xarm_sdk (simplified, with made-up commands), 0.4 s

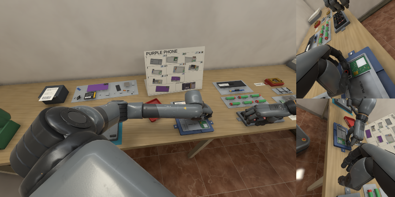R 651 -221 100, 0 -1 -100, -24 97 -1, 21, tips 17 28 124, 25 66 125, 6 66 125, -14 66 121. L 584 -4 15, 0 -1 -100, -78 63 0, 0, tips 17 -36 107, 25 -59 108, 6 -44 65, -13 -42 58. Base. Head 36 49. Camera 113 46 606, 53 38 -76, 59 -81 0
right.set_servo_cartesian([650.5, -221.5, 99.8, -179.6, 0.0, -166.3])
right.set_gripper_position(189)
right.move_thumb(17.0, 27.8, 123.8)
right.move_index(25.2, 65.7, 125.0)
right.move_middle(5.6, 65.6, 124.9)
right.move_ring(-14.3, 66.0, 121.2)
left.set_servo_cartesian([584.0, -4.5, 14.7, -179.9, -0.4, -128.7])
left.set_gripper_position(0)
left.move_thumb(17.0, -35.9, 106.8)
left.move_index(25.0, -58.5, 108.4)
left.move_middle(5.6, -44.1, 65.4)
left.move_ring(-13.5, -42.1, 57.8)
base.move(0.0, 0.0, 0.0)
head.move(35.9, 49.1)

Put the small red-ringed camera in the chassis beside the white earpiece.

right.move_thumb(17.2, 28.6, 123.9)
right.move_index(24.9, 65.5, 125.1)
right.move_ring(-14.7, 65.8, 121.2)
left.set_servo_cartesian([583.8, -4.3, 12.4, -179.9, -0.4, -128.7])
left.move_thumb(17.3, -38.6, 105.7)
left.move_index(25.2, -56.4, 106.8)
left.move_ring(-13.3, -42.1, 57.7)
head.move(35.8, 49.0)
